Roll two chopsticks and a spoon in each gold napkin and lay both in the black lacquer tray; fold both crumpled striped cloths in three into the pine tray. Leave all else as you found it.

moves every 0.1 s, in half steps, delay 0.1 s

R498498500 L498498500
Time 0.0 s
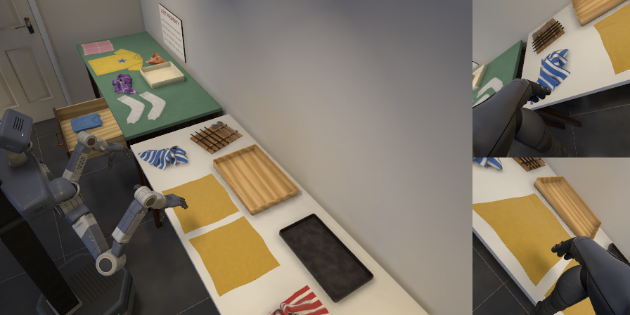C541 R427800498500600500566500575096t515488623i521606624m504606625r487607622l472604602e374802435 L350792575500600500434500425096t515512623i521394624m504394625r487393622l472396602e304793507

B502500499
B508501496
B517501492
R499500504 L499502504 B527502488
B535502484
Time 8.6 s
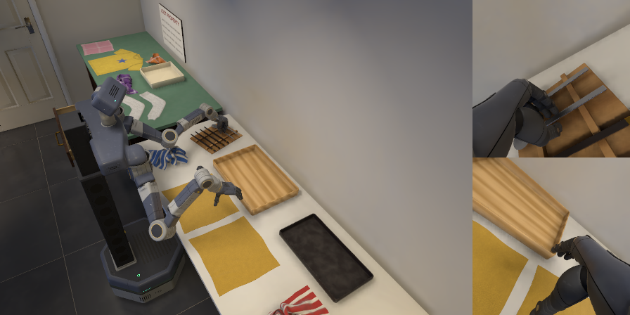C541 R489800517500600500587500550096t515488623i521606624m504606625r487607622l472604602e420802475 L479831694500600500428500430013t515468624i521441626m504439625r488438622l472437609e406791621

Lt500496500i500507499m500505500r500505500l500505500
Lt500501500i500502499m500505500r500505500l500505500
Lt500497499i500502499m500501499r500507500l500507500
Lt501491498i500504499
Lt501486496i499505498m500500499r500502499
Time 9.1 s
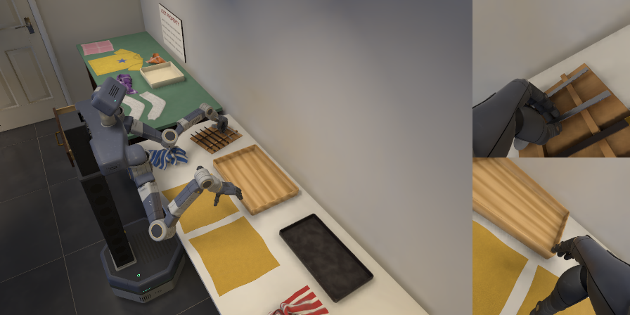C541 R489800517500600500587500550096t515488623i521606624m504606625r487607622l472604602e420802475 L479831694500600500428500430008t515468625i521446625m504445626r487446622l472445609e406791621

Lt501486496i499507498m500502499r500503499
Lt501489496i499506497
Lt500493498i500505498m500501500r500501500
Li500505498r501502499
hold
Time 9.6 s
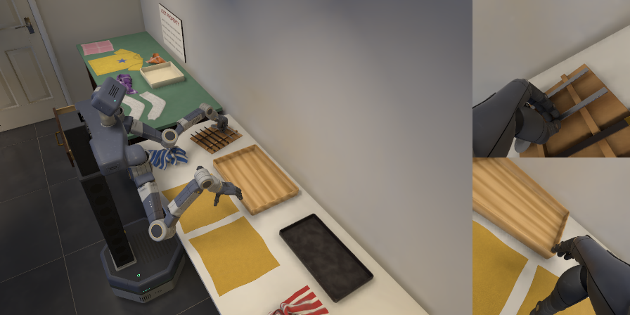C541 R489800517500600500587500550096t515488623i521606624m504606625r487607622l472604602e420802475 L479831694500600500428500430003t515464624i521446625m504445625r488449622l472448609e406790621

hold
Lt500497499i500502499r500501500
Lt500499500i500499500r499500500
Lt500501500i500498500m500498500r500498500l500498500
Lt500503500i500497500m500497500r500496500l500497500
Lt500504500i500496500m500495500r500495500l500495500
Lt500505500i500492500m500494500r500491500l500491500
Lt500504500m500495500r500491500
Lt500501500i500496500l500492500
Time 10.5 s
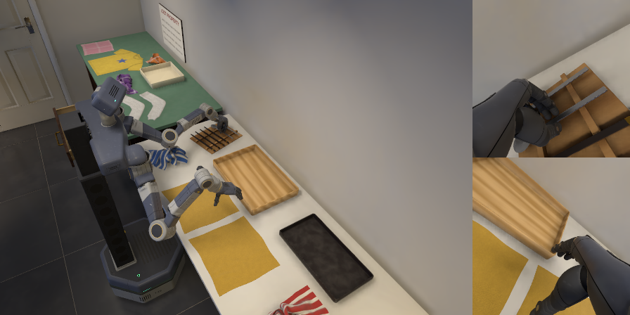C541 R489800518500600500587500550096t515488623i521606624m504606625r487607622l472604602e420802475 L479831694500600500428500430013t515469624i521441625m504440625r487443622l472443609e406791621

Ll500495500
hold
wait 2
L498500500
L496502499
L496504499
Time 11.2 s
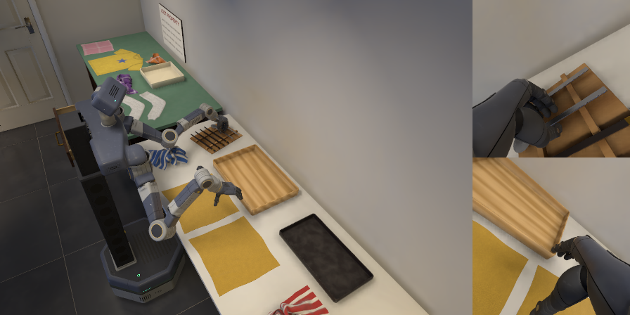C541 R489800517500600500587500550096t515488623i521606624m504606625r487607622l472604602e420802475 L479831694500600500428500430018t515470624i521437625m504437625r487436622l472434609e406791621

L496504499
L496504499
hold
hold
hold
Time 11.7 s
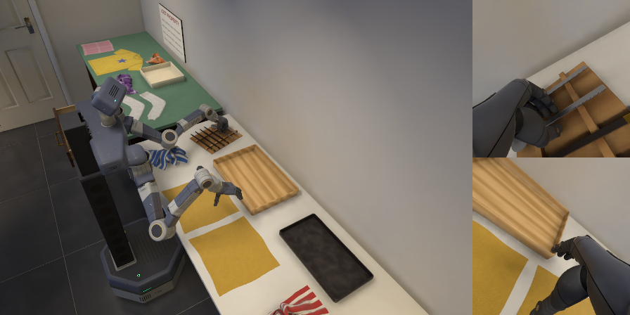C541 R489800517500600500587500550096t515488623i521606624m504606625r487607622l472604602e420802475 L478832694500600500428500430018t515470624i521437625m504437625r487436622l472434609e406791621

Lt500497501i501502500m500503500
hold
Lt500495500i500502500m500503500
Lt501493499i500502500m500504499
Lt501492499i500502500m500504499
Lt501492499i500503500m500504499
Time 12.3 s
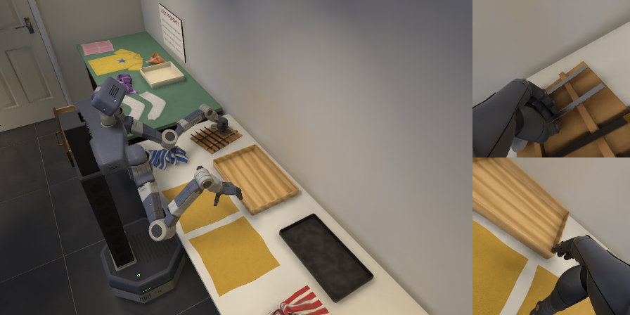C541 R489800517500600500587500550096t515488623i521606624m504606625r487607622l472604602e420802475 L478832694500600500428500430008t516464625i522440625m504441625r487436622l472434609e406791621

Lt501491498m500504499
Lt500490497i499503499m500504498
Li499504499
Lt499490497
Lt498490497
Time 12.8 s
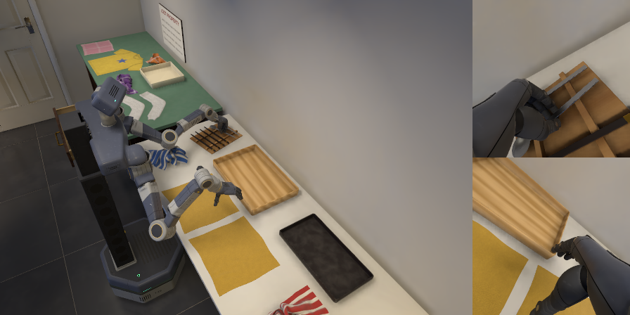C541 R489800517500600500587500550096t515488623i521606624m504606625r487607622l472604602e420802475 L478832694500600500428500430006t516461625i521439626m504442625r487436622l472434609e406791621

hold
L498498500
L498494500
L498488502
L498480502
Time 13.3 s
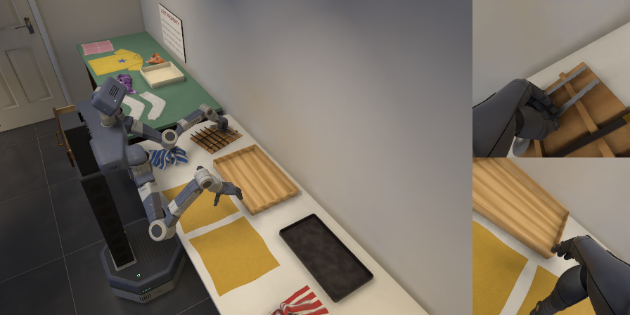C541 R489800517500600500587500550096t515488623i521606624m504606625r487607622l472604602e420802475 L478832694500600500428500430006t515461625i521439626m504441625r487436622l472434609e406791621

L498474502
L496472499
L496472499
L498478500t499498498
L498486502t499504500i500502499
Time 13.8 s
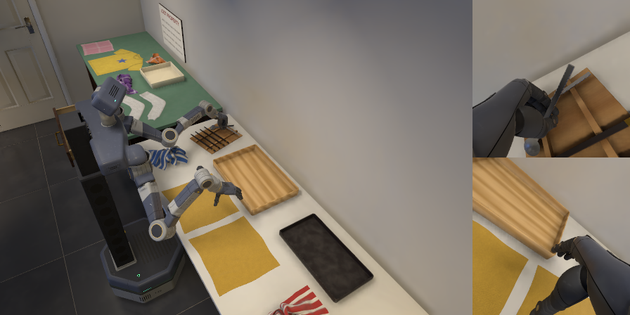C541 R489800517500600500587500550096t515488623i521606624m504606625r487607622l472604602e420802475 L478825694500600500428500430000t514454623i521442625m504445623r487436622l472434609e407789621

L498492502t499502500
hold
hold
hold
Lm500502499
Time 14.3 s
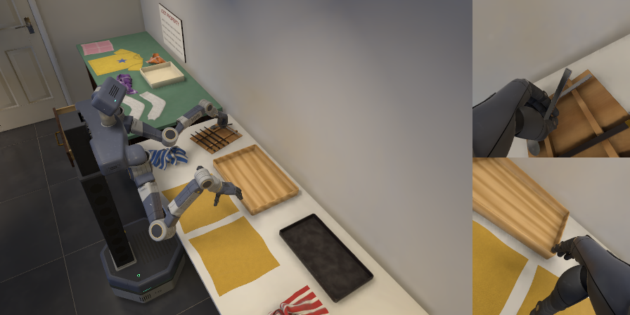C541 R489800517500600500587500550096t515488623i521606624m504606625r487607622l472604602e420802475 L478824694500600500428500430000t513457623i521444624m504445623r487436622l472434609e407788621

hold
L496502501m500503499
L496506501t501499500
L496508499t500499500m500503499
L498510500
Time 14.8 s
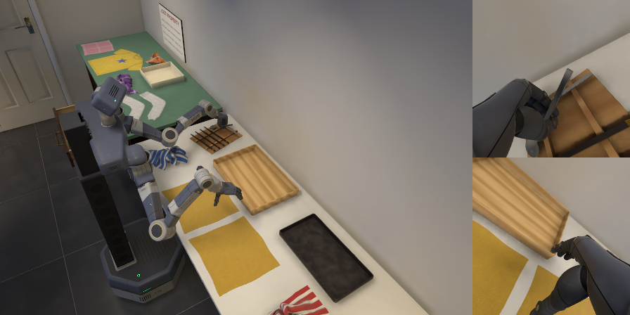C541 R489800517500600500587500550096t515488623i521606624m504606625r487607622l472604602e420802475 L478825694500600500428500430000t513457623i521444624m504447623r487436622l472434609e407788621

L496512499e500500498
L496514501t500499500
L496514499
L496516499
L496514499
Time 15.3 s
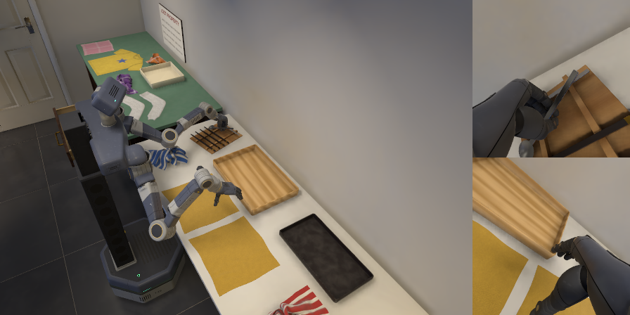C541 R489800517500600500587500550096t515488623i521606624m504606625r487607622l472604602e420802475 L478829694500600500428500430000t513457623i521444624m504448622r487436622l472434609e406789620

L496514499
L496512499
L498508500
L498504502
L496502501
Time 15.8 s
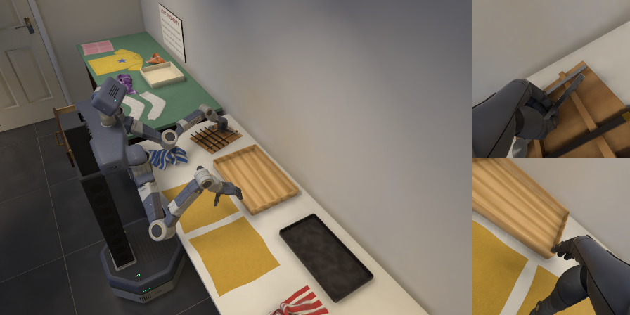C541 R489800517500600500587500550096t515488623i521606624m504606625r487607622l472604602e420802475 L478833693500600500428500430000t513457623i521444624m504448622r487436622l472434609e406791620

hold
Li500501500
hold
hold
Lt502514501i500490501m500488503r500499500l500499500
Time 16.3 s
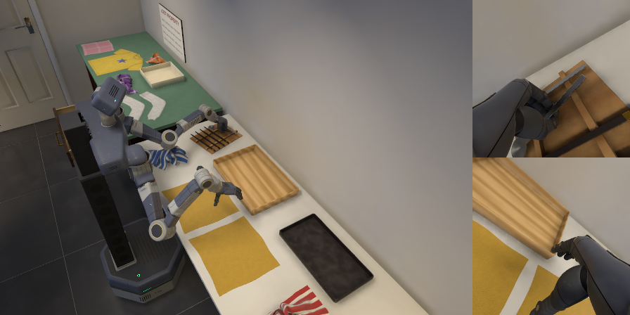C541 R489800517500600500587500550096t515488623i521606624m504606625r487607622l472604602e420802475 L478833693500600500428500430000t513457623i521445624m504448622r487436622l472434609e405792620

Lt502515501i500486501r500497500l500497500
Lt501513501i500489501m500488503
Li500497500
Lm500497500
hold
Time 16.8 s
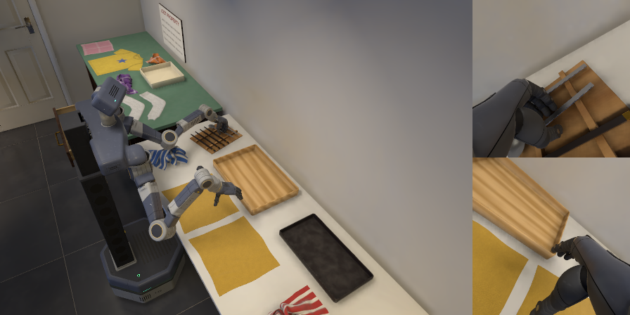C541 R489800517500600500587500550096t515488623i521606624m504606625r487607622l472604602e420802475 L478833693500600500428500430024t515472625i521433625m504434626r487433622l472432609e405792620

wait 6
L496496501
L495490503500498500500
L493484503500496500500
L491480505500494500500
L489476504500492500500
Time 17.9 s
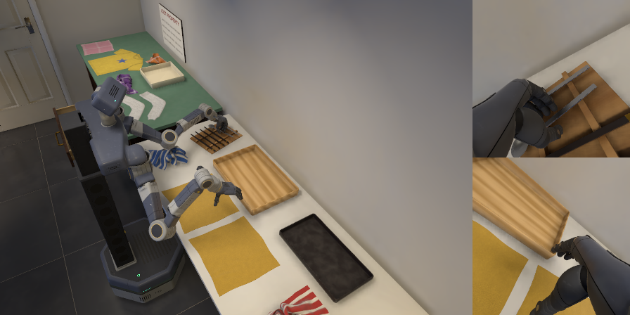C541 R489800517500600500587500550096t515488623i521606624m504606625r487607622l472604602e420802475 L477831694500600500430500429024t515473625i521433625m504433625r487433622l472432609e406791620

L489474504500492500500
L491474505500492500500
L491476505500494500500
L493482503500494500500
L494488501
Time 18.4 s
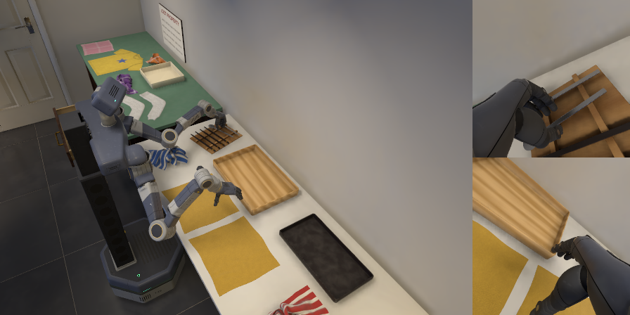C541 R489800517500600500587500550096t515488623i521606624m504606625r487607622l472604602e420802475 L475824695500600500435500424024t515473625i521433625m504433625r487433622l472432609e406789620

hold
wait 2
Lt500501500i500498501
Lt500509501i501489502m501494501r500505497l501501500
Lt500523501i501477502m501481502r501519484l504513495
Lt500533499i502467499m502469501r502527465l507526480
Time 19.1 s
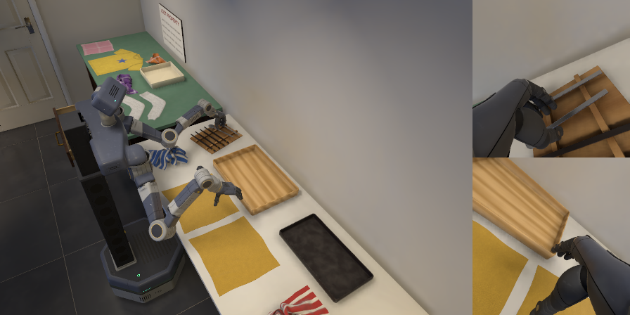C541 R489800517500600500587500550096t515488623i521606624m504606625r487607622l472604602e420802475 L475823695500600500436500423034t515478625i522426627m504430626r487437620l473433609e407789619

Lt500530498m502468499r503519455l506527462
Lt500519497i501485497r501507463l504514461
Ll501504475
Ll500499488
hold
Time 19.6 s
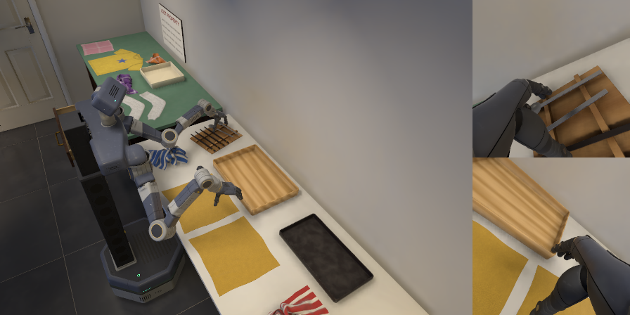C541 R489800517500600500587500550096t515488623i521606624m504606625r487607622l472604602e420802475 L475823695500600500436500423096t515512623i523395625m506394626r490460568l479462564e407789619

Lr500499499l500499497
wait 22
Lt500488502i500511501m500507500
Lt500483502i500515501m500511500
Li500513501m500511500
Lt500490500i500511500m500511500
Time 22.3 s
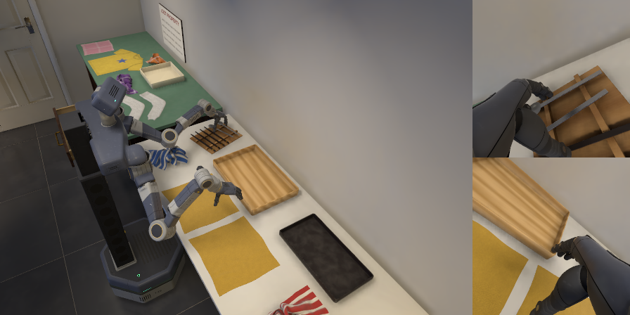C541 R489800517500600500587500550096t515488623i521606624m504606625r487607622l472604602e420802475 L475823695500600500436500423084t515502625i523405626m506401626r490460566l479461560e407789619

Lt500491500i500511500m500512500
Lt500490500i500510500m500512500
Lt500490500i500511500m500512500
Lt500491500i500512500m500512500
Lt500491500i500513500m500512500
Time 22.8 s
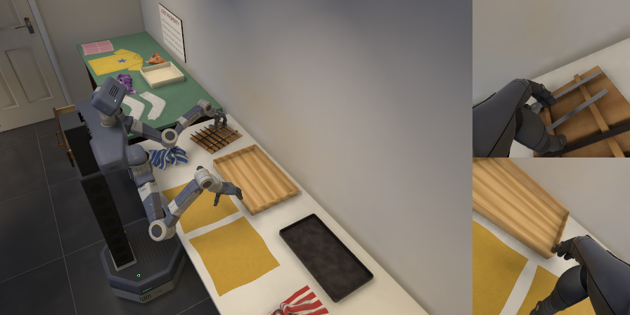C541 R489800517500600500587500550096t515488623i521606624m504606625r487607622l472604602e420802475 L475823695500600500436500423051t515486625i523422626m506419626r490460566l479461560e407789619

Lt500490500i500506500m500512500
Lt500490500i500505500m500506500
Lt500495499m500505499
Lt500497499i500504499
Li500501500m500502500
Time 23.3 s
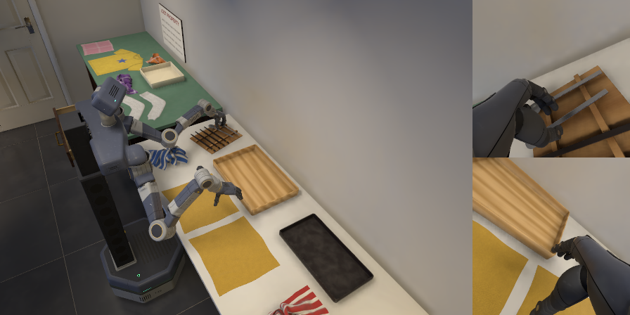C541 R489800517500600500587500550096t515488623i521606624m504606625r487607622l472604602e420802475 L475823695500600500436500423023t515472625i523434626m506434626r490460566l479461560e407789619

Lt500499500
hold
L496500501
L496500501500498500500
hold
L498500502
hold
L496502501
